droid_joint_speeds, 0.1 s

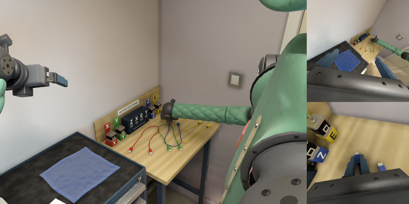R joints -5 50 2 81 9 -66 78, 600 -898 16, 19 -65 -74, -96 -28 0, 14. L joints 58 29 -38 120 -101 76 7, 697 -34 609, 23 -79 -57, -93 -35 11, 110. Torso joints 901. Base. Camera 174 443 887, 33 -82 -47, -93 -37 -1

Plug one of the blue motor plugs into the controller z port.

[-0.03, 0.04, 0.03, 0.06, 0.04, -0.01, -0.04, 1.00, 0.00, 0.00, 0.00, 0.00, 0.00, 0.00, 0.00, 0.00, 0.000, 0.000, 0.000, 0.00]
